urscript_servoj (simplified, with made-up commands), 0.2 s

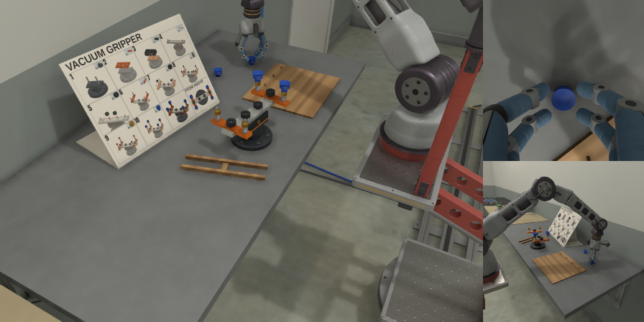R joints 19 46 78 0 56 116, 919 -222 38, 0 0 -100, -71 -70 0, 30, tips 18 -23 147, 18 23 147, -18 23 147, -18 -23 147. Torso joints 379. Base. Camera 269 1074 750, 36 -67 -65, -88 -47 0
servoj([0.3399, 0.7963, 1.3687, -0.0009, 0.9803, 2.0211])
rq_move(194)
set_thumb([0.018, -0.023, 0.147])
set_index([0.018, 0.023, 0.147])
set_middle([-0.018, 0.023, 0.147])
set_ring([-0.018, -0.023, 0.147])
set_torso([0.379])
set_base([0.000, 0.000, 0.0000])

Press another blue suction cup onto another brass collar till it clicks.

servoj([0.3399, 0.8078, 1.3763, -0.0009, 0.9595, 2.0214])
rq_move(212)
set_thumb([0.018, -0.018, 0.147])
set_index([0.018, 0.018, 0.147])
set_middle([-0.018, 0.018, 0.147])
set_ring([-0.018, -0.018, 0.147])
